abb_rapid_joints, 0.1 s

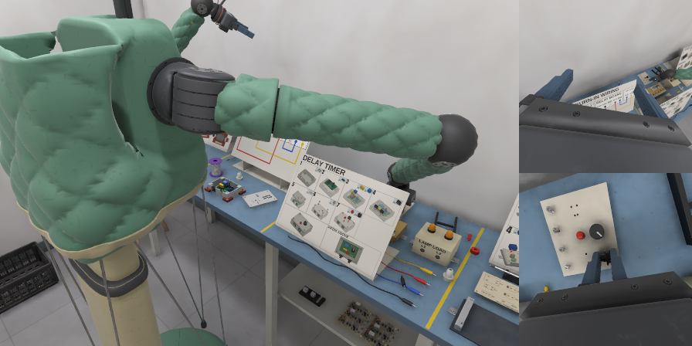R joints 79 53 -117 84 -113 38 48, 847 -464 28, 35 0 -94, -1 -100 0, 18. L joints 50 47 -18 128 -117 83 16, 728 242 656, 74 -45 -51, -56 -82 -9, 110. Torso joints 866. Base. Camera -373 -815 840, 65 59 -49, 67 -74 -1
T_ROB_R: MoveAbsJ [78.6,52.8,-117.1,83.6,-112.9,37.7,48.2], vmax, fine, tool0;
T_ROB_R: g_MoveTo 18.0;
T_ROB_L: MoveAbsJ [50.3,46.7,-18.0,128.3,-117.5,82.8,16.0], vmax, fine, tool0;
T_ROB_L: g_MoveTo 110.0;
Set_torso [866.4];
Set_base [0.0,0.0,0.0];

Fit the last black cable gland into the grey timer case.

T_ROB_R: MoveAbsJ [79.9,54.0,-116.6,85.5,-112.7,39.1,47.5], vmax, fine, tool0;
T_ROB_R: g_MoveTo 0.0;
Set_base [0.2,0.1,0.0];
